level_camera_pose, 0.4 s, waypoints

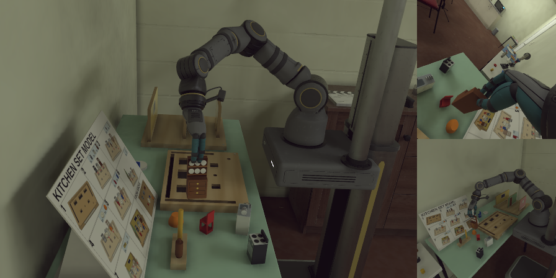R -2 426 843, 0 100 0, 10 0 -100, 10, tips 12 28 105, 18 49 105, 3 51 105. Base. Camera 621, 2 41 91, 100 -6 0
R500606461500600500510500400010t500500500i500500500m500500500 B500500500

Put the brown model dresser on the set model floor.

R496609480501600500542499409000t503511496i499492497m500497499
